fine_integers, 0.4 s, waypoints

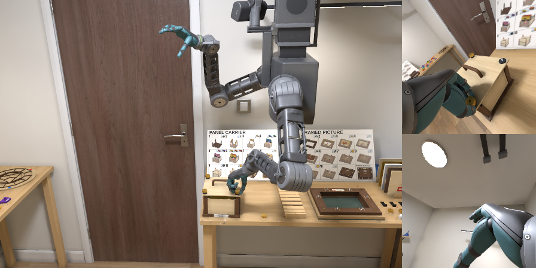R 502 91 834, 53 77 -34, 48 6 88, 96, tips 15 -12 123, 21 106 124, 4 106 125, -13 107 122. L 225 99 146, 0 -2 -100, -91 41 -1, 19, tips 14 -30 125, 24 -64 125, 6 -64 126, -10 -41 66. Base. Camera 210 1598 992, 11 -93 -35, -99 -11 -3
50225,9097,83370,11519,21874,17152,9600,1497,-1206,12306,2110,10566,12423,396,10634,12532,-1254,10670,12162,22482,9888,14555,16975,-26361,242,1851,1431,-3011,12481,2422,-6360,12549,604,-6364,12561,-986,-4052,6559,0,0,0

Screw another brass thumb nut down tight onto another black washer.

50261,9147,83481,11470,21767,17129,9600,1492,-1200,12307,2112,10562,12425,393,10631,12533,-1256,10666,12164,22681,9910,14555,10018,-29907,157,175,1626,-4735,11878,2258,-5640,12302,599,-5679,12238,-985,-4058,6035,-37,-11,-4
